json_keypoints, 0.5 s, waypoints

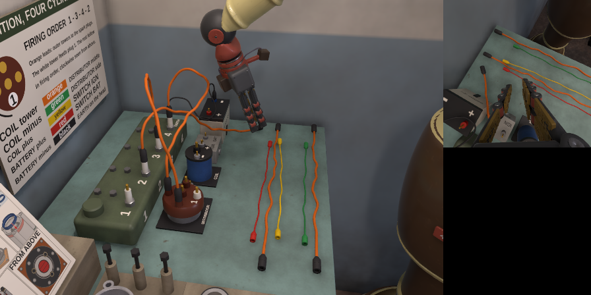R 314 -507 929, -34 11 -93, 32 95 -1, 26. Base. Camera 969 184 1471, -51 -65 -55, -78 62 0
{"arm": {"points": [354.9, -520.3, 1041.1, 306.6, -529.1, 929.3, 321.2, -485.6, 929.0]}, "base": [0.0, 0.0, 0.000]}

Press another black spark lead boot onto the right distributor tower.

{"arm": {"points": [288.7, -551.1, 1026.6, 260.0, -538.9, 908.5, 303.3, -523.8, 908.4]}, "base": [0.0, -0.1, 0.000]}
